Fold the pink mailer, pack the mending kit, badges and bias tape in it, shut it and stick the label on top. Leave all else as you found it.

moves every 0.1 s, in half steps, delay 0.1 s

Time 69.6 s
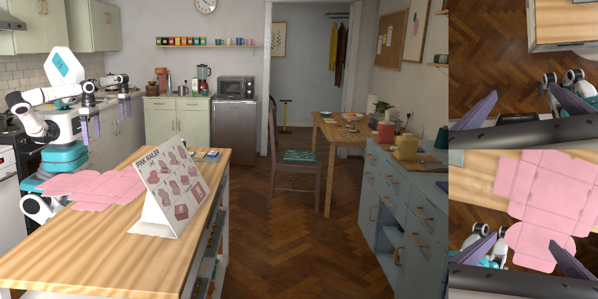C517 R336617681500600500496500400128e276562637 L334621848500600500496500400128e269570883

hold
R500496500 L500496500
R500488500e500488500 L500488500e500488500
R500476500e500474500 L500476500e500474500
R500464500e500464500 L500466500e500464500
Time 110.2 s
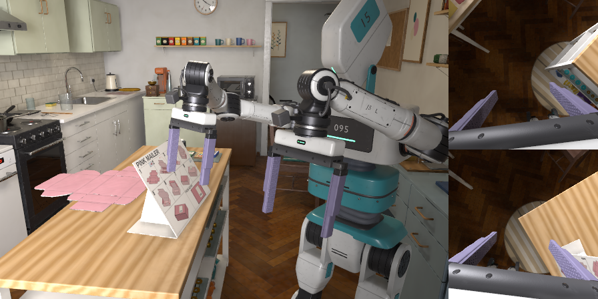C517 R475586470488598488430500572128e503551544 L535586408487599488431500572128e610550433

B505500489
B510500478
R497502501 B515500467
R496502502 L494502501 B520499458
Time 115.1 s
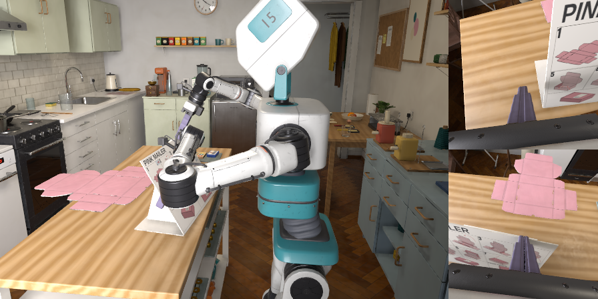C517 R450597619455589507519502598000e531561664 L447629519457590510524500597000e474578437

R543504531 L530504528
R572506555 L542506541499502498500
R579520565499502498500 L530504528
R575542565501504497500
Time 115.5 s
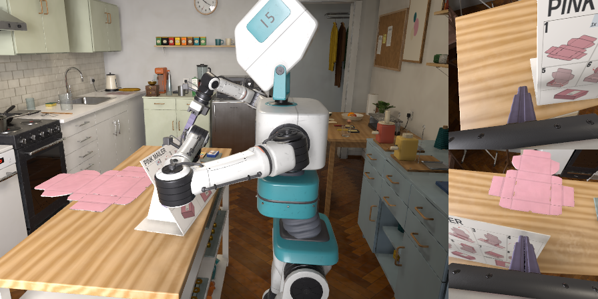C517 R461598627456590507519502598000e548564668 L453630525458590511525500597000e471580444

R565552561501504497500 L499502498502500499500
R562562556501504497500
R554578538499504498500
R545592515499504498500
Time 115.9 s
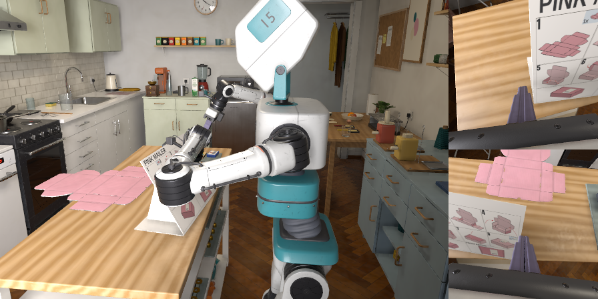C517 R474608639458590509522501598000e566566669 L453630525458590511525500597000e472580444

R534600500501504497500
R525588492
R513550494
hold
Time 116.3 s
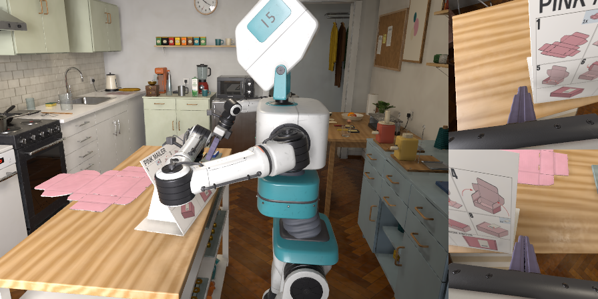C517 R482629640459591510524500597000e577566667 L453630525458590511525499597000e472580444

hold
hold
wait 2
R498500501
hold
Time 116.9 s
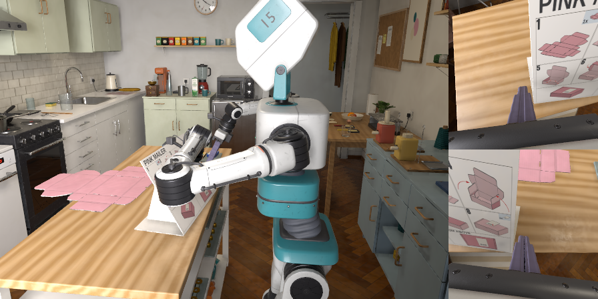C517 R482631640459591510524500597000e577566667 L453630525458590511525500597000e472580444

hold
R494524502 L494522502
R489546504 L487546504
R486554502 L483556505
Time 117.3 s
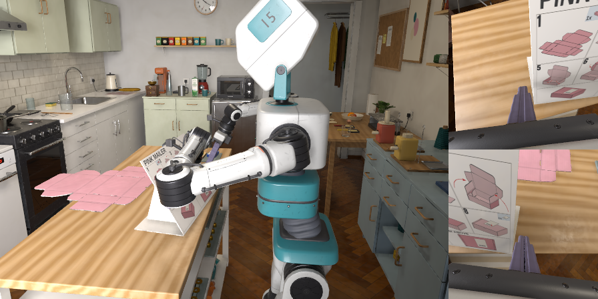C517 R481634640459591510524500597000e576566667 L452633525458590511524500597000e472581444

R484552503 L485552505
R482550503 L483550505
R481546500 L482546510
R487530492 L492530515
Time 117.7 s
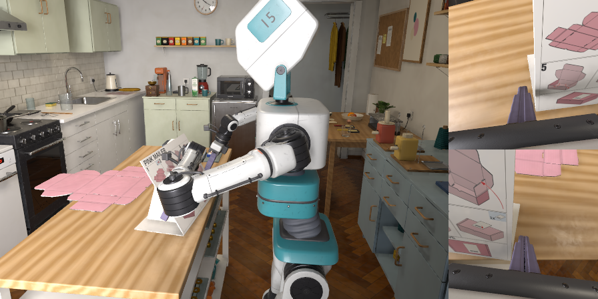C517 R478646641459591510524500597000e571567668 L448645527458590511524500597000e473587444

R493508485 L501508516
R497500482 L505500517
R494500481
R484500455 L498500480500500500500
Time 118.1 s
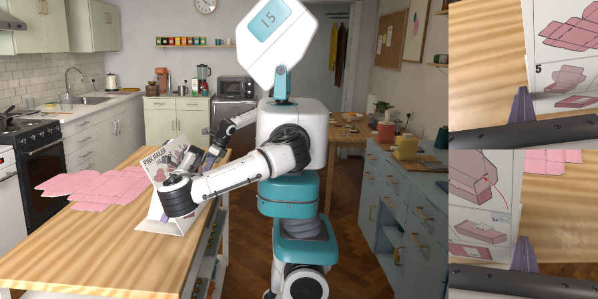C517 R476648638459591511525500597000e566569669 L448647529458590510524500597000e472589447

R472500425498496501500e430514505 L494500447500498500500
R468500411500492500500e412512500 L492500433502498499500
R468500410500492500500 L491500432502498499500
R470500411498492501500 L491500432500498500500
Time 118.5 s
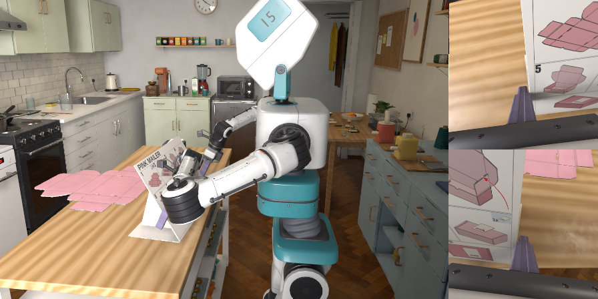C517 R471648626459591510523499597000e555571669 L445647516457590509521500598000e477588437

R470500411498492501500 L492500433500498500500e537482438
R470500411 L492500433500498500500e540478439
R468500411500494500500 L491500432500498500500
R468500411500492500500 L491500432500498500500
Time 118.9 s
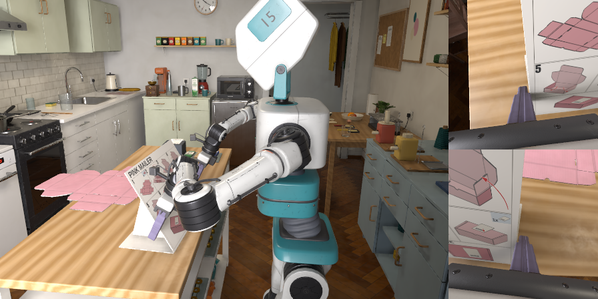C517 R464648607458591509520500598000e531574664 L442647497457590508517500598000e489583418

R470500411500492500500 L489500432500498500500
R470500411500492500500 L490500434500498500500
R470500411498492501500 L492500433500498500500
R470500411498492501500e423508442 L492500433500498500500
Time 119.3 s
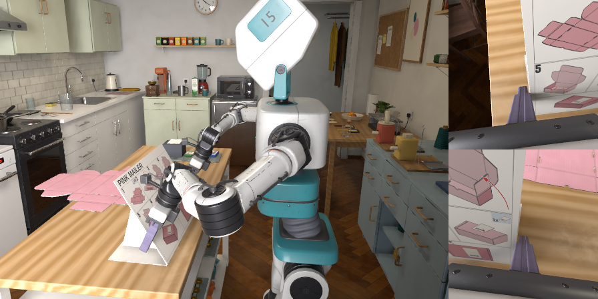C517 R458648593458591508517500599000e518577657 L440647482456590506515500599000e498580410

R468500411500492500500e424502438 L488500435500498500500
R457500417500492500500 L475500441500498500500
R448502426 L464500451
R437502444 L448500468500500500500
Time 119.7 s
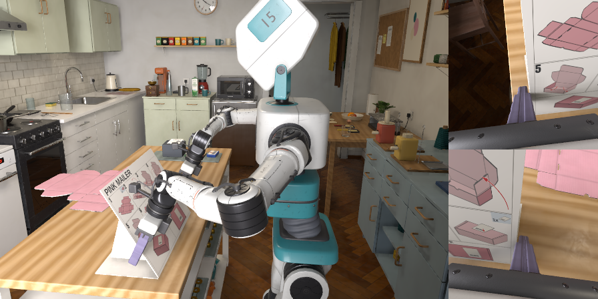C517 R450648577458591506514500599000e503578645 L435647466456590505512500599000e508576403

R429502461498496501500 L435500485
R425502473 L426502498e459506523
R423502480 L424502505e451504530
R421502481 L425502507
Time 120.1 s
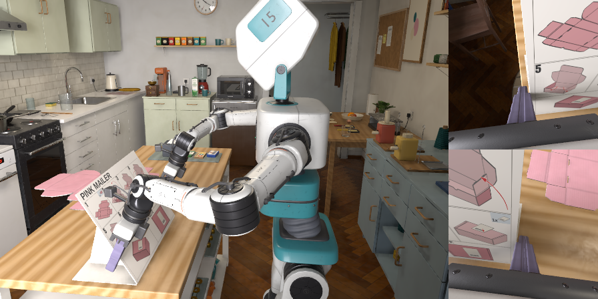C517 R432648571459591505513500599000e495579634 L418647460457590505511500599000e502577406

R421504481 L423502507
R421504481e473496454 L423502507
R423504482 L423502507
R421504483 L423502507
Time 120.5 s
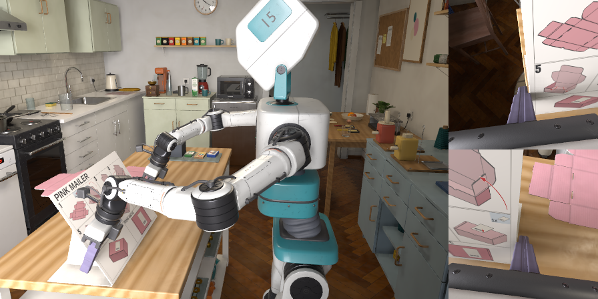C517 R417648570458591505513500599000e491579628 L404647458457590505511500599000e495578411

R423504482 L423502507
R423504482 L423502507
R425504481 L425502507
R434504483 L433502508
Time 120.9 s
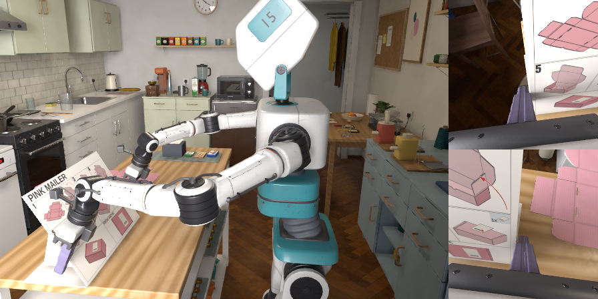C517 R398649569459591505513500599000e484580612 L385647457457590505511500599000e483581424

R447504485 L445502506
R470502499 L466502498
R491502511 L486502488
R500502513 L496500487
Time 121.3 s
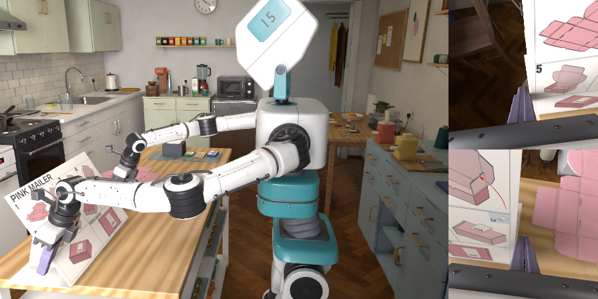C517 R392649569458591505512501599000e483580606 L378648456457590505512500599000e479581430

Le503492495
hold
R499500503
hold
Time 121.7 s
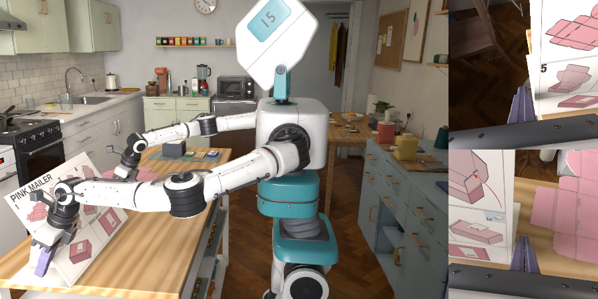C517 R392649570458591505512500599000e483580607 L377648455456590505512500599000e479580430

hold
R514446506e503466529 L513450494
R528394510e505438549 L527402492
R534374517501500496500 L533382506501500497500
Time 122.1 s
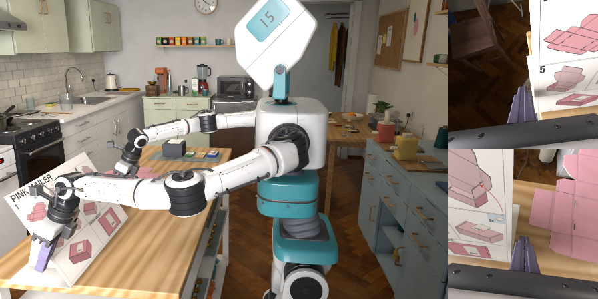C517 R393641571458590505512500599000e483577609 L379640454456590505512500599000e480578428

R532378522500500492500 L532390528500500494500
R526380530498500488500 L526398549499500490500
R528382535498500486500 L524404564498500488500
R533384544498500482500 L524406572498500488500e472448544
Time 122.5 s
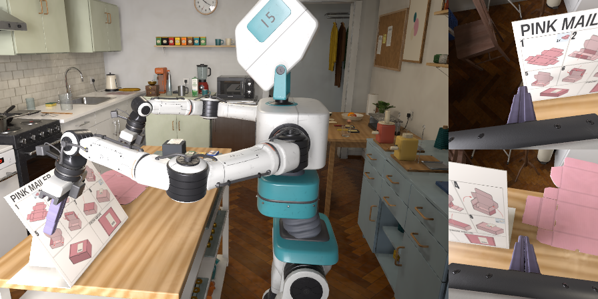C517 R400614576463593504512500599000e485564617 L386617461460592505512500599000e480569426

R539390553497500478500 L526412578498500488500e472446551
R549400562496500474500 L529424585498502488500
R550416566498500473500 L531436593500502485500
R532452542498500482500 L535446600499500484500
